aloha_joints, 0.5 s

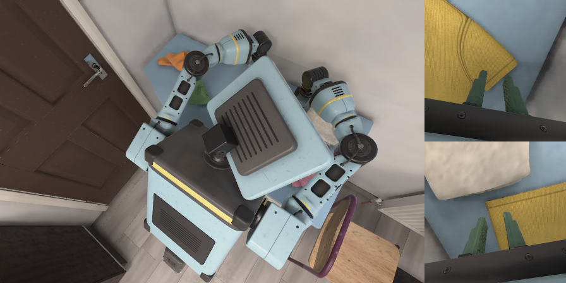R joints 132 19 -98 72 100 -88 -37, 611 -110 889, 0 0 -100, -100 2 0, 28. L joints 140 12 -121 52 120 -80 -58, 672 156 891, 1 0 -100, 100 -1 1, 28. Torso joints 323. Base. Camera 3 -142 1746, 26 30 -92, 57 -81 -10
[2.437, 0.213, -2.115, 0.908, 2.095, -1.391, -1.013, 0.25, 2.301, 0.333, -1.715, 1.251, 1.746, -1.538, -0.649, 0.26, 0.323, 0.000, 0.000, 0.000]

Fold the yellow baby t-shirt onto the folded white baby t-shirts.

[2.346, 0.154, -2.102, 0.757, 2.073, -1.386, -1.077, 0.25, 2.253, 0.340, -1.723, 1.265, 1.705, -1.491, -0.640, 0.26, 0.323, 0.000, 0.000, 0.000]
